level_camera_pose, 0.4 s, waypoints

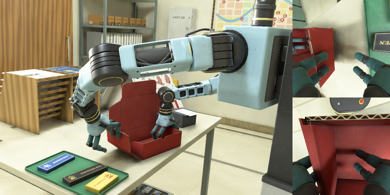R 112 506 1262, 5 100 5, -73 7 -68, 60, tips 19 -38 120, 19 38 120, -19 38 120, -19 -38 120. L -122 439 1043, 39 84 37, -61 54 -58, 57, tips 19 36 119, 19 -36 119, -19 -37 119, -19 37 119. Base. Camera 516, 1 23 97, 100 -5 0
R528627566505600505427507432060t500500500i500500500m500500500r500500500 L470610511539584537439554442057t500500500i500500500m500500500r500500500 B500500500

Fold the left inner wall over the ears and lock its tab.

R528628566506600506427509432065i500506502m500506501 L479606520542581540441558444057i500499500r500500501
